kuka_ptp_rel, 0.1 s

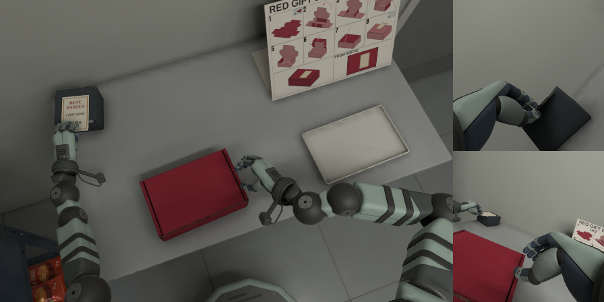R joints 57 53 115 133 37 50 -44, 478 -65 156, 26 54 -80, 96 -4 29, 31, tips 13 18 104, 17 60 105, 3 61 105, -11 62 102. L joints 56 28 113 27 -20 -20 -108, 769 327 81, 80 -14 -58, -57 10 -81, 3, tips 13 -29 105, 18 -44 105, 3 -44 106, -11 -43 102. Torso joints 781. Base. Camera 237 63 1038, 33 -12 -93, -30 -95 2

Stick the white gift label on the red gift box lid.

R: PTP_REL {A1 0.03, A2 0.00, A3 0.00, A4 0.12, A5 0.09, A6 0.10, A7 0.11}
R: GRIP(30.8)
L: PTP_REL {A1 -0.66, A2 2.35, A3 -0.87, A4 4.52, A5 -0.43, A6 2.40, A7 0.46}
L: GRIP(0.0)
L: SET_thumb({thumb_x 0.9, thumb_y -6.0, thumb_z -1.7})
L: SET_index({index_x -0.1, index_y 3.8, index_z -0.4})
L: SET_middle({middle_x -1.1, middle_y 1.4, middle_z -0.5})
L: SET_ring({ring_x 0.0, ring_y 2.4, ring_z 0.0})
